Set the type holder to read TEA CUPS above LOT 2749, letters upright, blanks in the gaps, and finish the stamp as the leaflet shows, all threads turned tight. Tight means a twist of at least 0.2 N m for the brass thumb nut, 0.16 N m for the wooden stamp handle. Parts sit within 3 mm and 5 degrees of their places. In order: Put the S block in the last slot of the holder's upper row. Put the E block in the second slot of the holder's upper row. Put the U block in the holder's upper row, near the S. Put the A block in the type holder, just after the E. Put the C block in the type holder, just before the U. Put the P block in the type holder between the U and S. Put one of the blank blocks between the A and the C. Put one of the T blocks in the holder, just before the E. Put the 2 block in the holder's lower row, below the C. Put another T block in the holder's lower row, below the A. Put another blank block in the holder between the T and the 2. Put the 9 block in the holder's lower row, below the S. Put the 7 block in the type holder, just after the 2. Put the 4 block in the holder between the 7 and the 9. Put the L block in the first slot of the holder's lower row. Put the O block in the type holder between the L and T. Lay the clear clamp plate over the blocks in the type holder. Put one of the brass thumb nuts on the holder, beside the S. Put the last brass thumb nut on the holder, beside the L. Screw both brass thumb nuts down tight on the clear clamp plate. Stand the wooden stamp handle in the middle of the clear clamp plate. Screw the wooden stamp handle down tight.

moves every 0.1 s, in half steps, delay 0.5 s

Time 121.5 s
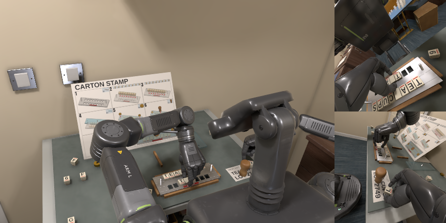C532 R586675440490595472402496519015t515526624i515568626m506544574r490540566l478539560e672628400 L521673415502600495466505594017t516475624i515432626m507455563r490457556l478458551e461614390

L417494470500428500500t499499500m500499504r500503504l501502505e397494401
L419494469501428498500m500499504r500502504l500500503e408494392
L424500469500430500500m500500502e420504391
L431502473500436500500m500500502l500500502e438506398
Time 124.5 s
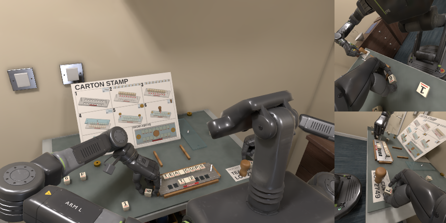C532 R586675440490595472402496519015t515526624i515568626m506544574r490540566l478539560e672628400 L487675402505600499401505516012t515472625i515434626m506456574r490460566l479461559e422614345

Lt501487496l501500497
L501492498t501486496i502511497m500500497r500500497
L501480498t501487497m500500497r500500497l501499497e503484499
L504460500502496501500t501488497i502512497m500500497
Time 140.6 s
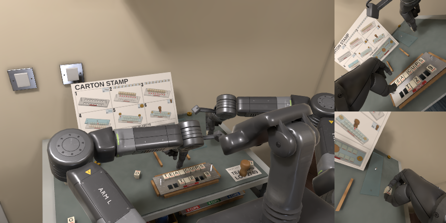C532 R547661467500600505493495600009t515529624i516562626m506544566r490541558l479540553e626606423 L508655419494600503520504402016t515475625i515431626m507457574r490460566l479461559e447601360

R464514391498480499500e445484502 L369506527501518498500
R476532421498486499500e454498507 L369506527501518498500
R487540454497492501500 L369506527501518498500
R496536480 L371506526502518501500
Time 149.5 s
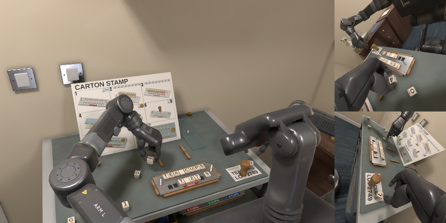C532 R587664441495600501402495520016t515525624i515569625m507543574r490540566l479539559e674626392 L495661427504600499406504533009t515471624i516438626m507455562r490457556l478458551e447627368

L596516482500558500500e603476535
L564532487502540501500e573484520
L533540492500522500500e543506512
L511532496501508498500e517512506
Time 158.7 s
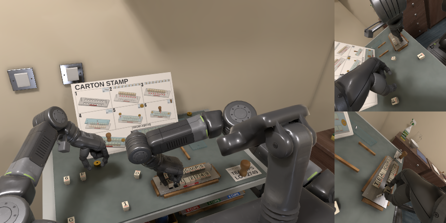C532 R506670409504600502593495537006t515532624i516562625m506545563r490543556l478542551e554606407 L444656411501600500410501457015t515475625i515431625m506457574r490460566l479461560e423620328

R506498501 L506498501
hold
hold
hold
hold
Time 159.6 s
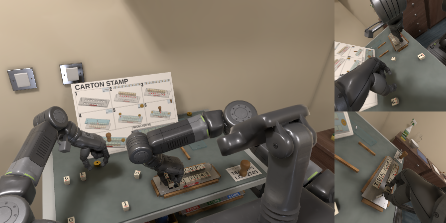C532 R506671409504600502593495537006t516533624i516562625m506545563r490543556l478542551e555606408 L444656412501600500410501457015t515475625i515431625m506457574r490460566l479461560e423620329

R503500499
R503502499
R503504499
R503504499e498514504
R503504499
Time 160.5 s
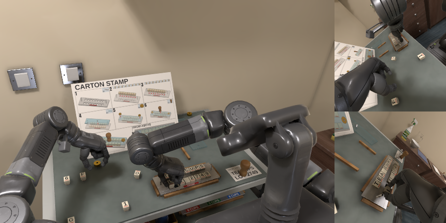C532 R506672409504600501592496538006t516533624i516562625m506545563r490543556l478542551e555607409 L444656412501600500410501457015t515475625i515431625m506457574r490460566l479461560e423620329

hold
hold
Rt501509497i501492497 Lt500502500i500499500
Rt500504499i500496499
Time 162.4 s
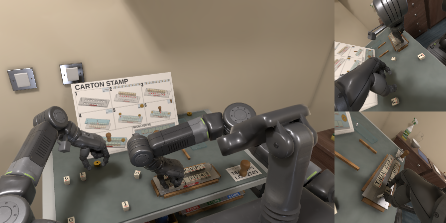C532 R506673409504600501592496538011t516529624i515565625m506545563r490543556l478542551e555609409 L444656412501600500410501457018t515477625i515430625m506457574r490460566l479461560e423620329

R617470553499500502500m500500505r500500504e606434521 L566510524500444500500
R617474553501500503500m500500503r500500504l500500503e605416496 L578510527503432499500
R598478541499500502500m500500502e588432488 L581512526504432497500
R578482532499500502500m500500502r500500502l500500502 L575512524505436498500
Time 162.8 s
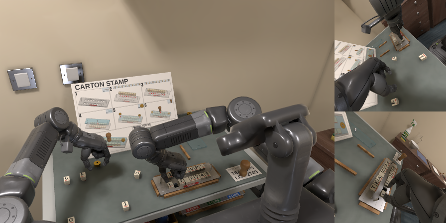C532 R509665410504600501592497538013t516527625i515566625m506544565r490541558l478541553e559601409 L445656412500600501412501453018t515477625i515430625m506457574r490460566l479461560e423620328

R558488526m500500502r500500502 L568516524505440498500
R541494520m500501502r500500501e534490499 L561522521504448497500
R522496509e514488494 L544524515503464499500
R509494500e504492495 L522524506502482501500
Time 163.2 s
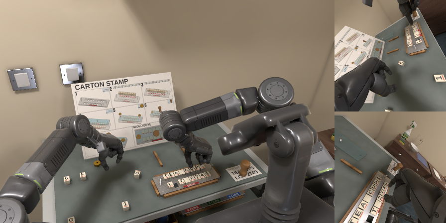C532 R534657422501600501592499539013t516527625i515567625m506543571r490540564l478539558e585584412 L460659418501600501442502419018t515477625i515430625m506457574r490460566l479461560e423616325

R504496497e501498498 L507518499500494500500
hold
hold
hold
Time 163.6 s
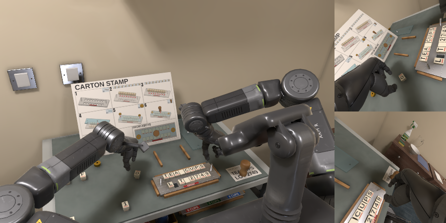C532 R545656427500600500592500539013t516527625i515567625m506543573r490540566l478539559e594581412 L474663423501600504478504402018t515477625i515430625m506457574r490460566l479461560e425612332

hold
L503506499
L507518499
L507528499
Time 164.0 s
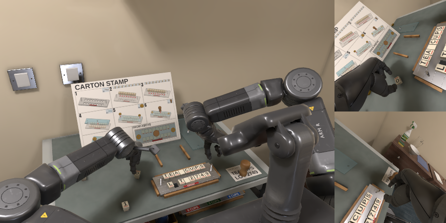C532 R546655427500600500592499539013t516527625i515567625m506544574r490540566l478539559e594581412 L475667423500600504483504401018t515477625i515430625m506457574r490460566l479461560e426613333

L507530499
L505524498
L504518497
L503508499
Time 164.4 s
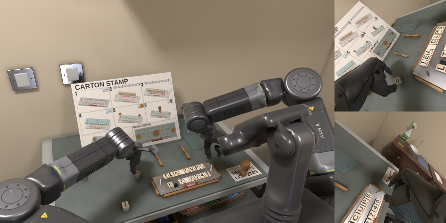C532 R546655427501600500592499539013t516527625i515567625m506544574r490540566l478539559e594581412 L476669423500600505483505402018t515477625i515430625m506457574r490460566l479461560e426613333

hold
hold
hold
Lt500494500i500505500
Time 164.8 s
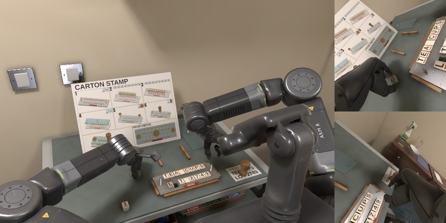C532 R546655427501600500592499539013t516527625i515567625m506544574r490540566l478539559e594581412 L476674423501600504483504402018t515477625i515430625m506457574r490460566l479461560e425616334

hold
Lt500494500
Lt500495500i500505500
Lt500495500i500505500
Lt500499499i500501499
Lt501495498i501505498m500500499r500500499l500500499
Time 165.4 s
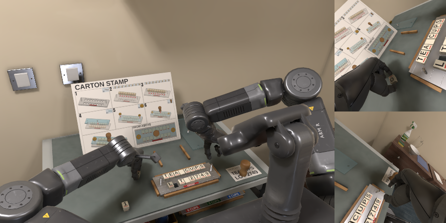C532 R546655427501600500592499539013t516527625i515567625m506544574r490540566l478539559e594581412 L476675423501600504483504402013t515473625i515433625m506457574r490460566l479461560e425616334

Lt501490497i501509497m500500497r500500497l501500497
Lt501488497i501511497
Lm500500497r500500497
R503494499 L503492499m500500497r500500497l501500497
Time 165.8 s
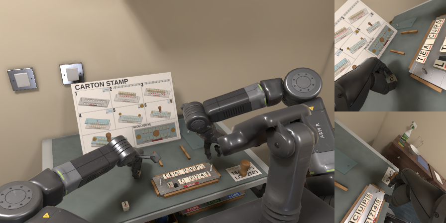C532 R546655427501600500592499539013t516527625i515567625m506544574r490540566l478539559e594581412 L476675423501600504483505402009t515471625i515435625m506457574r490460566l479461560e425616334

R503484499 L503480499m500500497
R503468499 L505462498500506500500m500500497r500500497e501480494
R503450499e503468475 L509442495500514500500m500500497r500500497l500500498e502474492
R503430499e503456462 L517442493500530500500
R501416498e507460463 L525458490500552500500m500500497r500499498l500500498
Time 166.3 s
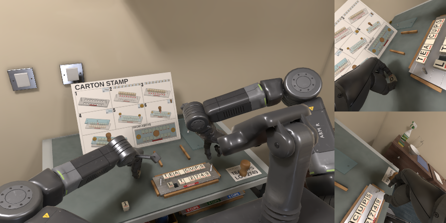C532 R546655427501600500592499539013t516527625i515567625m506544574r490540566l478539559e594581412 L476675423501600504483504402008t515469624i515436625m506456572r490460563l479461557e425616334

R501418498e508474475 L533476487500566500500
R502428501e507480481 L534484490500570500500m500500497r499499499l500499499
R504446500e505486485 L537492489500574500500
R504466500 L537496487500574500500m500499498r499499499l500499499
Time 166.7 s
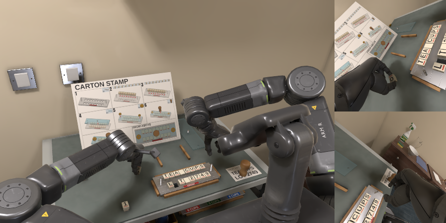C532 R546647427500600500592500539013t516527625i515567625m506544574r490540566l478539559e595574407 L477666423501600505476505403008t515469624i515436625m506456567r491460559l479461554e426612333

R503480499 L537498487500574500500
L535498488500572500500
R504496497 L536498486500572500500r500499499l500499499e526516555
L536498486500572500500e532510558
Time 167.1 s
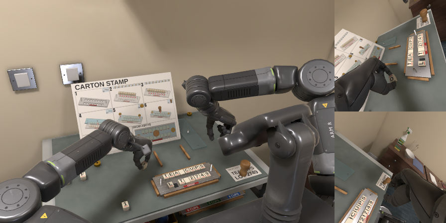C532 R545632427500600500592500539013t516527625i515567625m506544574r490540566l478539559e597570403 L483661421502600504439504421008t515469624i515436625m506456565r491460558l479461552e426614334

L537498487500574500500e537512561
L537500487500574500500e544510564
L537500489500572500500e549506564
L535500488500570500500e552502561
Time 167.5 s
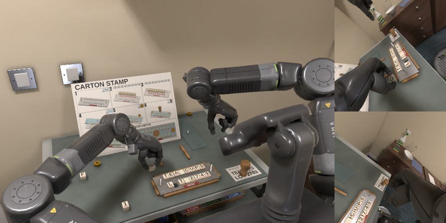C532 R545628427501600500592499539013t516527625i515567625m506544574r490540566l478539559e597569401 L491661418504600501405504469008t515469624i515436625m506455563r490459557l479460552e430621346

L536500486499572502500
R501498498 L537500487501572503500
L536506486502570501500
L536508486500570500500e561500548
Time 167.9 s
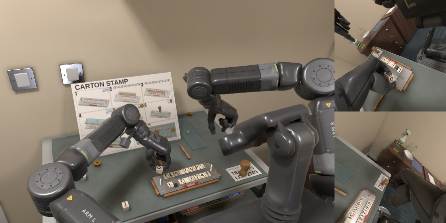C532 R546628427501600500592499539013t516527625i515567625m506544574r490540566l478539559e597569401 L498661415505600499403505523008t515469624i515436625m506455563r490458556l478459551e439622359

L529514490499560502500e553500537
L522526491499546502500e540504526
L514534494500528500500e523504516
L506528496500512500500e511498505
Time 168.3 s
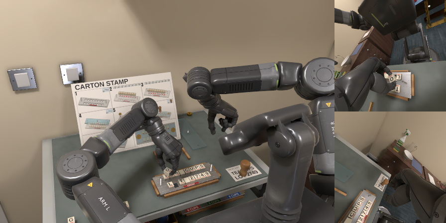C532 R546628427501600500592499539013t516527625i515567625m506544574r490540566l478539559e597569401 L505662413504600498423504564008t515469624i515436625m506455563r490458556l478459551e448623368

L501518498e504498502
hold
L501502498
hold
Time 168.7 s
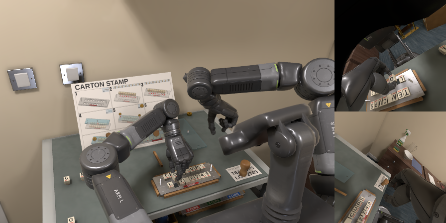C532 R546628427500600500592499539013t516527625i515567625m506544574r490540566l478539559e597569401 L511666411502600496458505591008t515469624i515436625m506455563r490458556l478459551e458624376

hold
hold
L499498497
R499498497 L497498496
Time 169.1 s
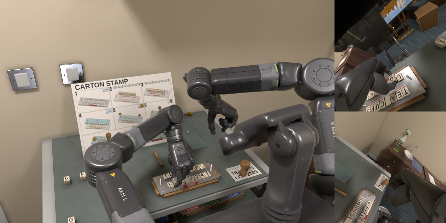C532 R546628427501600500592499539013t516527625i515567625m506544574r490540566l478539559e597569401 L512670411502600496463505593008t515469624i515436625m506455563r490458556l478459551e460623377

Lt500489497r500499499
hold
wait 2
L501498498502502501500
L502498501504502502500
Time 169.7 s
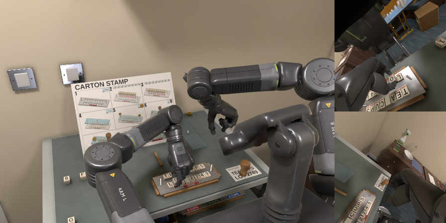C532 R545628427500600500592500539013t516527625i515567625m506544574r490540566l478539559e597569401 L511670411502600496463505593008t515469624i515436625m506455563r490458556l478459551e459624377

hold
L500500500
hold
L499502497
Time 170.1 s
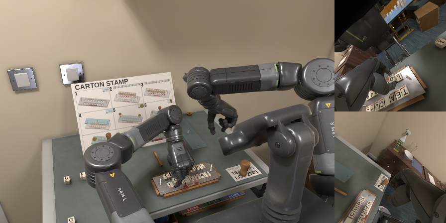C532 R545628427500600500592500539013t516527625i515567625m506544574r490540566l478539559e597569401 L511670411502600496463505593008t514469624i515436625m506455563r490457556l478459551e459624377

L501504498
L501504498
L501504498
L501506498
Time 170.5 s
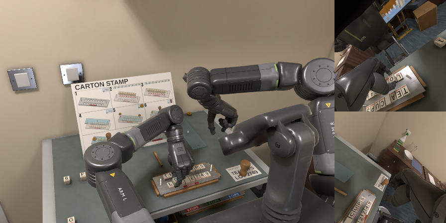C532 R545628427500600500592500539013t516527625i515567625m506544574r490540566l478539559e597569401 L511671411501600497464503593008t514469624i515436625m506455563r490457555l478459551e460623377

L501508498
L501506498
L501504498
hold
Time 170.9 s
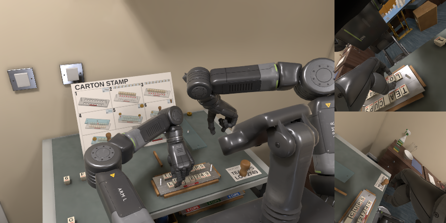C532 R545628427500600500592500539013t516527625i515567625m506544574r490540566l478539559e597569401 L511672411501600497464503593008t514469624i515436625m506455563r490457555l478459551e460624377

hold
Rt500504500i500498500 Lt500492498i501508498
Rt500504499 Lt500497499i500503499
Rt500508498i500494499m500500499r500500499l501500499 Lt500501500i500499500
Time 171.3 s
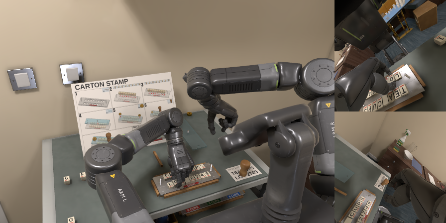C532 R545628427500600500592500539013t516527625i515567625m506544574r490540566l478539559e597569401 L511673411501600497464503593008t514469624i515436625m506455563r490457555l478459551e459625377

Rt500501500i500497500m500500501r500500501l501500500 Lt500502500i500499500
Rt500503499i500497499m500499500r500500499 Lt500502500i500498500
Rt500498501i500500501m500500501r500500501 Lt500503500i500498500
Rt500502499i500498499r500500499
Rt499498501i499501501r500500501 Lt500503500
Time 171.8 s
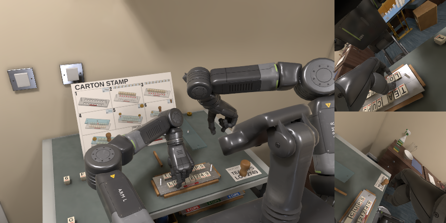C532 R545628427500600500592500539009t516530624i516565625m506544574r490540566l478539559e597569401 L511674411501600497464503593009t514469624i515435625m506455563r490457555l478459551e459625377

Li500501500
hold
L499496497
L499486497
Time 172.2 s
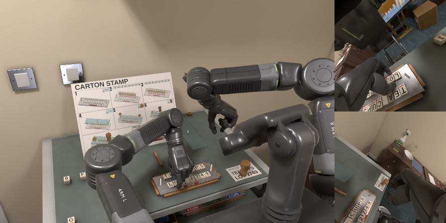C532 R545628427500600500592500539005t516533624i516562625m506543574r490540566l479539559e597569401 L511674411501600497464503593012t514471624i515433625m506455563r490457555l478459551e459625377

L499472497501498498500t500502501
R498502508500496500500 L497456492501488498500m500501503r500501502l500501501
R494510522500492500500 L493444483500474500500t501501500i500499500m500501507r500501504l500501503e471470477
R489524546500484500500 L486452473502454501500m500502506r500502507l501502506e447470458
R482536569500476500500 L481466466502436501500m500500507l500500504e427480440
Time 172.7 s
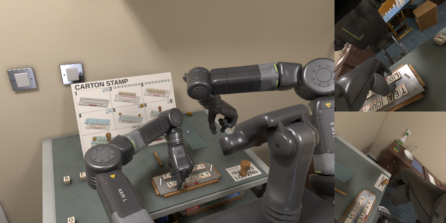C532 R545628427500600500592500539007t515531625i515563626m506543574r490540566l479539559e597569401 L511673411501600497464503593014t514473624i515433625m506455563r490457555l478459551e459625377

R477546593500468500500 L476478462500430500500m500500505l500500502e423490431
R473554609502462501500 L477480460500428500500m500499504r500500502l500500502e423490420
R471560617502460501500 L478486458500426500500r500500502e429490414
R472558616502460501500 L482486460500428500500r500500502e438486412
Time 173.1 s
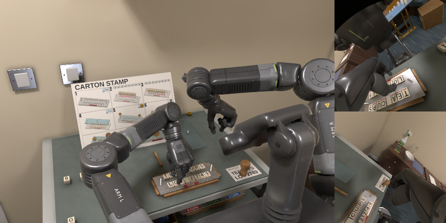C532 R544630431500600500591500543007t515531625i515563626m506543574r490540566l479539559e596571404 L510664409502600498451502587015t514475624i515433625m506457567r490459558l478460553e453619372

R473558618502458501500e485576548 L480486459500426500500m500500501r500500502l500500502
R472560620504458502500e488592552 L479486461500426500500r500500502
R473562618504460502500e482590542 L481488462500428500500
R475560610502462501500e469574527 L483488463500434500500l501500501
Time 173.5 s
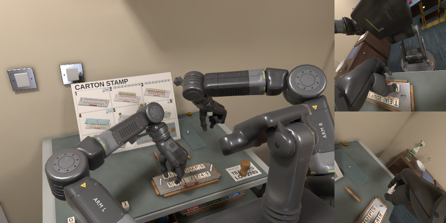C532 R539640451501600499578500563007t515531625i515563626m506543574r490540567l479539559e593581412 L505660401501600500415501552015t515475624i515432625m507457573r490460563l478460557e437617355

R481560584502470501500 L485488466500442500500
R488558556504478502500 L487490471500452500500
R495546529 L494494481498468499500
R500530509 L498494490497480501500
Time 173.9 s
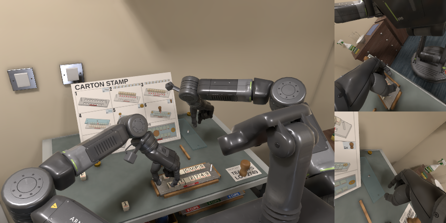C532 R533651473501600499559500581007t515531625i515563626m506543574r490540567l479539559e590593419 L501657394501600501400501507015t515475624i515432625m507457574r490460565l478460559e428614340

R502514501 L500496496
R503504499
hold
hold
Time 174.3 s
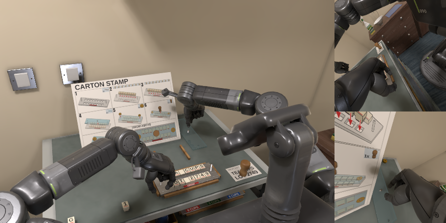C532 R529666493501600499539500592007t515531625i515563626m506543574r490540567l479539559e584609424 L497656387500600501408501462015t515475624i515432625m507457574r490460566l479460559e423613321

hold
hold
L504498500
R504498500
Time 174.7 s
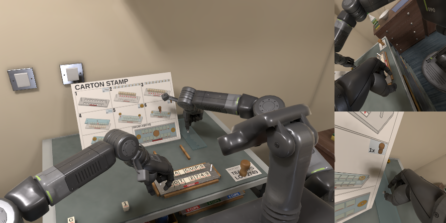C532 R529669493500600500538499592007t515531625i515563626m506543574r490540567l479539559e584610424 L497655386500600500410500456015t515475624i515432625m507457574r490460566l479460559e423612321

hold
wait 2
R503512499
R503526499
R503530499
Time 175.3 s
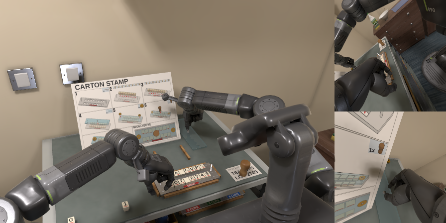C532 R529669493500600500539499592007t515531625i515563626m506543574r490540567l479539559e584610424 L497655386500600500410500456015t515475624i515432625m507457574r490460566l479460559e423612321

R503522499
hold
hold
R501500498
hold
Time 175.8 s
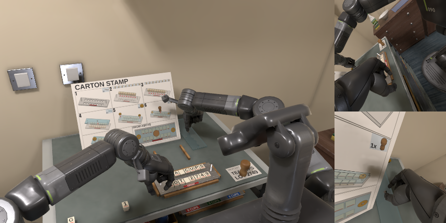C532 R529673493500600500539500592007t515531625i515563626m506543574r490540567l479539559e584612425 L497655386500600500410500457015t515475624i515432625m507457574r490460566l479460559e423612321

Rt500504500i500495500
Rt500506500i501493500
Rt500506500
Rt500506499i501492499
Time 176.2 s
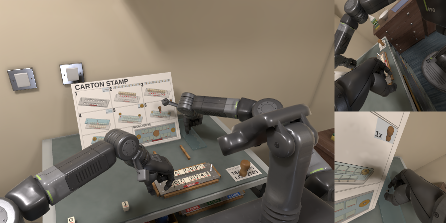C532 R529675494500600501539499592007t515531625i515563626m506543574r490540567l479539559e584613425 L497655386500600500410500457015t515475624i515432625m507457574r490460566l479460559e423612321

Rt500501499i501493499
Rt501505498i501495498m500500499r500500499
Rt501509497i501491496m500500497r500500497l500500498
Rt502512497i502490496
Rt501511497m500500497r500500497l501500497
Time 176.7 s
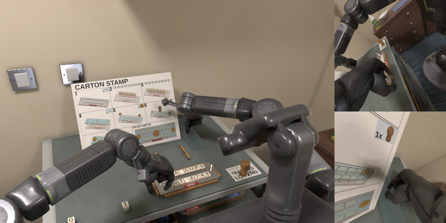C532 R529675494500600501539499592000t515535625i516557626m506543574r490540567l479539559e584613425 L497655386500600500410500457015t515475624i515432625m507457574r490460566l479460559e423612321

Rm500500497r500500497
Rm500500497r500500497l501500498
Rm500500497r500500497l500500498
hold
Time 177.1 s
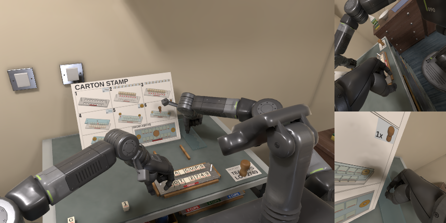C532 R529675494500600501539499592000t515536624i516555625m506544573r490540565l479539558e584613425 L497655386500600500410500457015t515475624i515432625m507457574r490460566l479460559e423612321

R503498499m500500497r500500497l500500498
R503494499
R503486499m500500497r500501497l500501498
R503472499
R504458495t501507498i501493498m500501498l500501498
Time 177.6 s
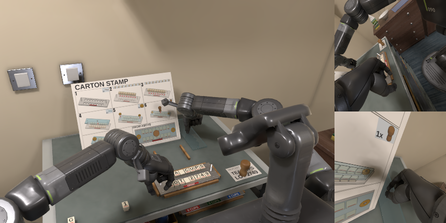C532 R529675493500600500539499592000t515537624i517555625m506544568r490540560l479540555e584613425 L497655386500600500410500457015t515475624i515432625m507457574r490460566l479460559e423612321

R509448487t501505498i500495498r499502500l500501499e510468494
R513444473t501506498i500494498m500501500l500501500
R525458450t502507498i501492497
R535476428t502509497r500501499
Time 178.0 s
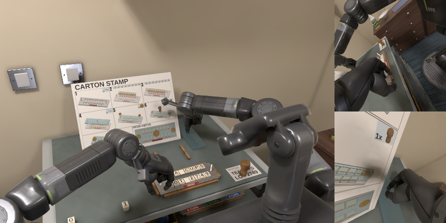C532 R529673494500600500539500592000t515537624i517555626m506544565r490540558l479540552e584612425 L497655386500600500410500456015t515475624i515432625m507457574r490460566l479460559e423612321

R548480425500496500500t502510497i502491497m500500499l500500499e575456492
R552476430498490499500e578456487 L503498499
R545472440498482499500i501490496
R531474451498476499500m500500499
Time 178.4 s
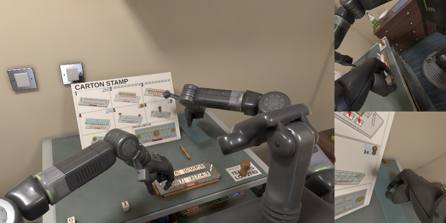C532 R531663488500600501539499592000t515537624i516555626m506545564r490542558l478541552e590604424 L497655386500600500410500456015t515475624i515432625m507457574r490460566l479460559e423612321

R515480456498472499500
R501486461500472500500
R492492463500470500500
R489494463500470500500
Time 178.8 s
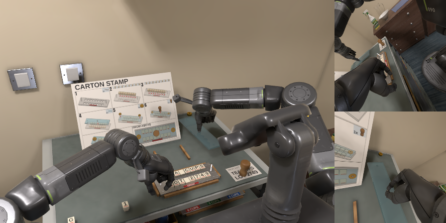C532 R540660475500600501534499594000t515537624i517555626m506545564r490543557l478541551e603597422 L497655386500600500410500457015t515475624i515432625m507457574r490460566l479460559e423612321

R487494463498470499500
R487494463497470501500
R485496462499470502500e513496495
R484496463500470500500
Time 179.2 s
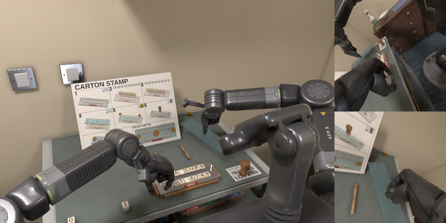C532 R542656465500600501511499599000t515537624i516555625m506545563r490543557l478541551e615593420 L497655386500600500410500457015t515475624i515432625m507457574r490460566l479460559e423612321

R484496463500470500500
R486496464500472500500
R487496463500470500500
R485494462499470502500
